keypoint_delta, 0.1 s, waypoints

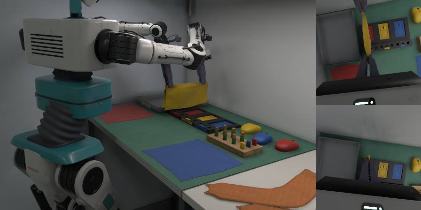R 229 316 1557, 22 97 13, 51 0 -86, 3. L 62 316 1463, 22 97 13, 50 0 -86, 8. Base. Camera 474, 1 27 96, 100 -2 0

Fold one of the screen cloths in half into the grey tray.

R500500500498501503502501496 L500500500498500505503500497 B505500500
